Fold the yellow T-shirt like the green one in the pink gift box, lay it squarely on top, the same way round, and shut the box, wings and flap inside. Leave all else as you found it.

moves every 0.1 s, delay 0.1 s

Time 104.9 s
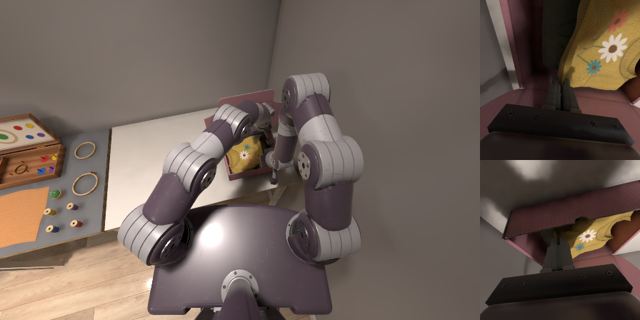C562 R530701361484586549403495476004e538582335 L522701393495598521403500476008e495605332 E500562

R510508502499500501500 L510508502
R509507501499500502500 L509508501
R508507501500500502500 L508507501
R507506501500500502500 L507506501
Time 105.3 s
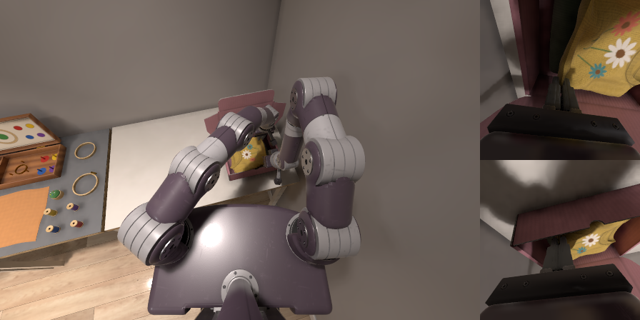C562 R534704362482586548403493476004e544586337 L526705394495598521403500476008e497612332 E500562

R506504501 L506504501
R503502500 L503502500
hold
hold
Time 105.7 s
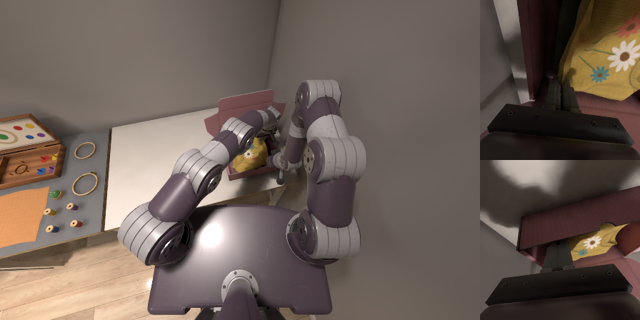C562 R536706362481586548403492476004e546587338 L528707394495598521403500476008e498616332 E500562

hold
hold
R502499500500500500522 L501499500500500500522
R504498501 L504498500
